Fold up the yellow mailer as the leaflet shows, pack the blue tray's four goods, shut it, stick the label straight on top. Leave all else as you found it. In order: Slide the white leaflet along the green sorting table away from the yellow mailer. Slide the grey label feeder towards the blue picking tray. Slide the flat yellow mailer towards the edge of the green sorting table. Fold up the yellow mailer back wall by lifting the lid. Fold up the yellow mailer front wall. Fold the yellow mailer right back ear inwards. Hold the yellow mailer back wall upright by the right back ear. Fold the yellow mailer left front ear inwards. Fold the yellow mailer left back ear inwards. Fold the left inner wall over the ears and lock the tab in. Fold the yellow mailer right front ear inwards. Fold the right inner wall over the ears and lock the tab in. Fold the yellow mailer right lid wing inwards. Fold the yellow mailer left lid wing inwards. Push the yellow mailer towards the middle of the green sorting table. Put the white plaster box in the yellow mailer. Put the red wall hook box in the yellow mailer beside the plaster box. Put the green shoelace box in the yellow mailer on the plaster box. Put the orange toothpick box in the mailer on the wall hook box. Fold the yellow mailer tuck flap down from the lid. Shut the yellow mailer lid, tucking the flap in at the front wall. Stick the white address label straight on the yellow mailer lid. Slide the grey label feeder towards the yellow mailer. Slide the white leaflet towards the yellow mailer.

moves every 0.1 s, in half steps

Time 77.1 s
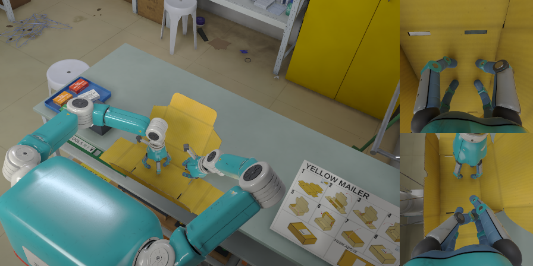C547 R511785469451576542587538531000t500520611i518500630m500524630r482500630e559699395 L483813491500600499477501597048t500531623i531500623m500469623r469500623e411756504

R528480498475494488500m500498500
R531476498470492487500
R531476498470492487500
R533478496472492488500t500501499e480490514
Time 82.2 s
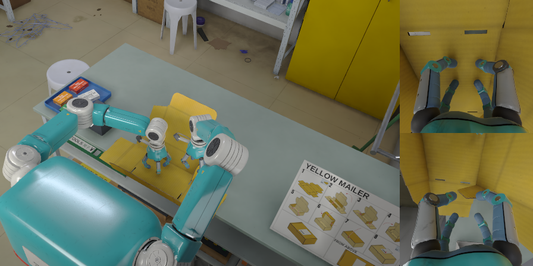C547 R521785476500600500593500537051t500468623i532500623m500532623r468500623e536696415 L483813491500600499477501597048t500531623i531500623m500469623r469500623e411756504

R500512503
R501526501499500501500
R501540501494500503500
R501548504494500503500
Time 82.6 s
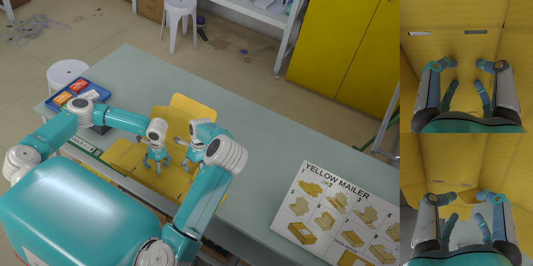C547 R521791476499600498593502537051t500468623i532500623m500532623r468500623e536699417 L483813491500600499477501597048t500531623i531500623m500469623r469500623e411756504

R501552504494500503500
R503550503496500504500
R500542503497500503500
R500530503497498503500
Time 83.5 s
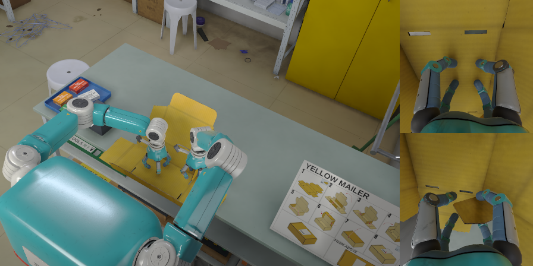C547 R521803476496600494593506538050t500469623i531500623m500532623r468500623e538709422 L483813491500600499477501597048t500531623i531500623m500469623r469500623e411756504

Rt500505500i494500500r505500500
Rt500505500i494500500m500495500r505500500
Rt500505500i494500500m500495500r505500500
Rt500505500i494500500m500495500r505500500
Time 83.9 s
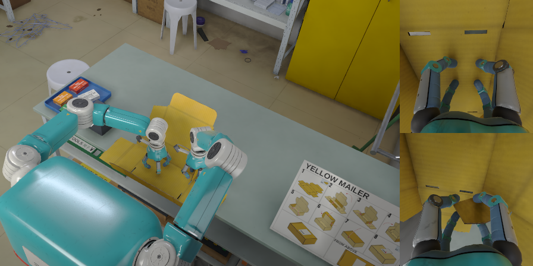C547 R521803476496600494593506538037t500476623i524500623m500526623r474500623e538709422 L483813491500600499477501597048t500531623i531500623m500469623r469500623e411756504

Rt500505500i494500500m500495500r505500500
Rt500505500i494500500m500495500r505500500
Rt500505500i494500500m500495500r505500500
Rt500505500i494500500m500495500r505500500
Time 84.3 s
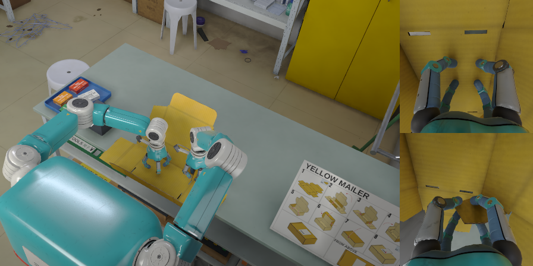C547 R521803476496600494593506538025t500482623i518500624m500520623r480500623e538709422 L483813491500600499477501597048t500531623i531500623m500469623r469500623e411756504

Rt500505500i494500500m500495500r505500500
Rt500505500i494500500m500495500r505500500
Rt500505500i494500499m500495500r506500500
Rt500505500i493500499m500495500r506500500
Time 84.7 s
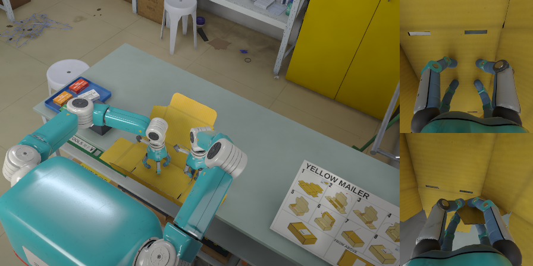C547 R521803476496600494593506538014t500488623i511500624m500515623r486500624e538709422 L483813491500600499477501597048t500531623i531500623m500469623r469500623e411756504

Rt500505500i494500500m500495500r506500500 Li500500501
Rt500505500i494500500m500494500r506500500
Rt500505500i500500499m500494500r501500499
Rt500506497i489500494m500491495r511500494 Lt500499500i500500502
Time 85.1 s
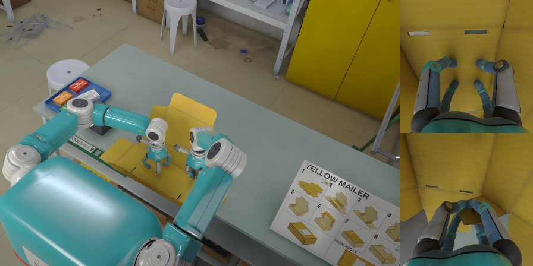C547 R521802476496600494593506538006t500492624i508500625m500511625r488500625e538709422 L483813491500600499478501597048t500531623i531500623m500469623r469500623e411756504

Rt500517487i473500479m500475481r527500480
Rt500526477i462500464m500464466r538500466 L496530501501500501500
Rt500528475i461500459m500463463r538500462
Rt500526477i461500459m500464464r537500464
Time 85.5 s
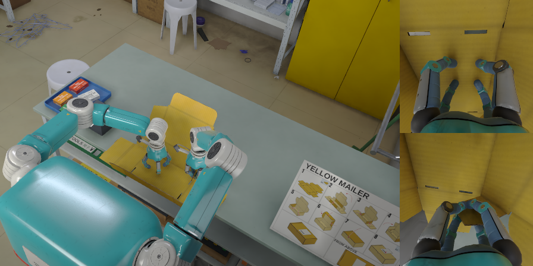C547 R521803476496600495592506538000t500494622i507500623m500508622r492500622e538709422 L483813491500600499478501597048t500531623i531500623m500469623r469500623e411756504

Ri461500460
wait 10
Lt500500501
hold
hold
hold
L496510501i499500502
L494486500
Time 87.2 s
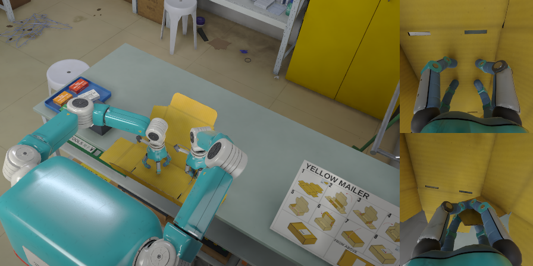C547 R521803476496600495592506538000t500494622i507500623m500508622r492500622e538709422 L483813491500600500478500597047t500530624i530500623m500470623r469500623e411756504

L492448497t500501500i500500502
R500500497499502499500t501526478i461500459m501464464r536500465 L493412493501504499500t500500499i501500500m500499500
R496504493497504500500t501526478m501464464 L492422491501514499500i500500499
R490512490493506501500t501526478m501464464 L489450491503522497500i500500498r500500499
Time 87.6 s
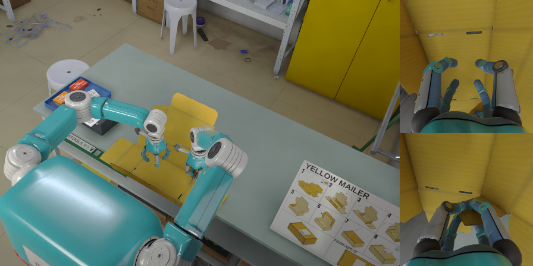C547 R521803476496600494593506536000t500494622i507500623m500508622r492500622e538709422 L481800490500600500482500598047t500531623i530500625m500470623r469500624e410749505

R485520487491508503500t501526478m502464464e488514514 L486470494504530499500
R483526486490510504500t501526478m502464464 L486478494504536499500
R485530487489512505500t501526477m502464464 L486482494504538499500
R486534488489512505500t501526477m502464464 L486484494504538499500
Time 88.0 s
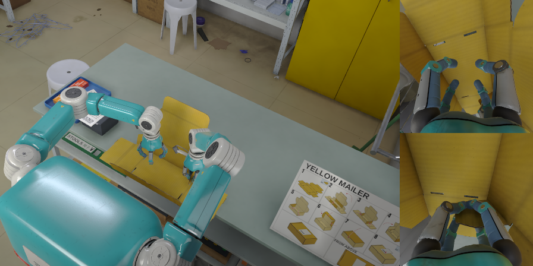C547 R518806474493599488595510529001t500494622i507500623m500508622r492500622e536711423 L478795489502600503507497600047t500531623i530500623m500470623r469500623e407745506

R490536493491508503500t501527477m502465465r536499466 L487484496504538499500
R496536496t501527477m502465465r535499466 L487484496506538500500
R499536499i461500460m500464464r537500462 L487484496506538500500
R501538499 L487484496504538499500
